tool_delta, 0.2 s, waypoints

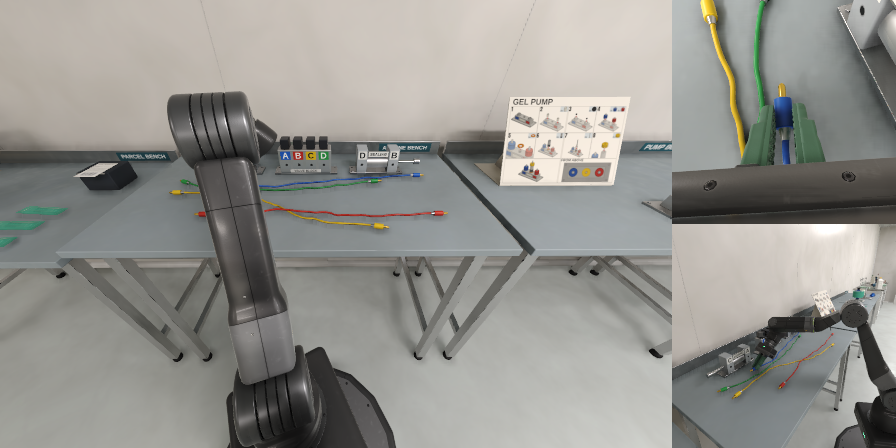R -381 382 720, -71 69 15, 21 0 98, 14. Base. Camera 416, 0 63 77, 100 0 0

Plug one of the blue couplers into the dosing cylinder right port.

R515502480487500511486 B500500500
